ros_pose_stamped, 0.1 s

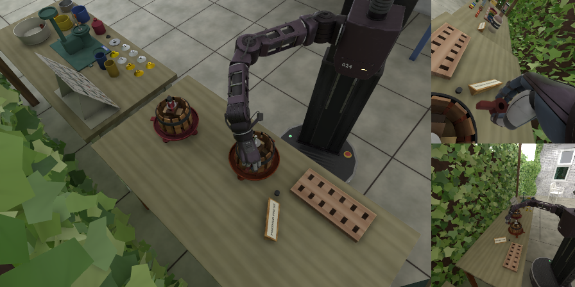R 611 -227 196, 0 0 -100, 70 71 0, 20, tips 13 21 105, 21 54 106, 5 54 105, -8 35 47, -18 35 43. Base. Camera 1085 -84 1082, -47 -28 -83, -42 90 -7
pose: {position: {x: 0.6109, y: -0.2268, z: 0.1963}, orientation: {x: -0.378, y: -0.926, z: -0.001, w: 0.001}}
gripper: {position: 0.0200}
thumb: {thumb_x: 0.0126, thumb_y: 0.0210, thumb_z: 0.1046}
index: {index_x: 0.0212, index_y: 0.0538, index_z: 0.1057}
middle: {middle_x: 0.0054, middle_y: 0.0535, middle_z: 0.1052}
ring: {ring_x: -0.0080, ring_y: 0.0353, ring_z: 0.0468}
little: {little_x: -0.0183, little_y: 0.0354, little_z: 0.0430}
base: {forward: 0.0000, left: 0.0000, turn_left: 0.000}

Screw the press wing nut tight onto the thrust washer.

pose: {position: {x: 0.6098, y: -0.2245, z: 0.1981}, orientation: {x: -0.377, y: -0.926, z: 0.000, w: 0.000}}
gripper: {position: 0.0051}
thumb: {thumb_x: 0.0157, thumb_y: 0.0411, thumb_z: 0.0985}
index: {index_x: 0.0189, index_y: 0.0421, index_z: 0.1019}
middle: {middle_x: 0.0049, middle_y: 0.0458, middle_z: 0.1022}
ring: {ring_x: -0.0082, ring_y: 0.0345, ring_z: 0.0473}
little: {little_x: -0.0180, little_y: 0.0354, little_z: 0.0431}
base: {forward: -0.0001, left: 0.0002, turn_left: 0.000}
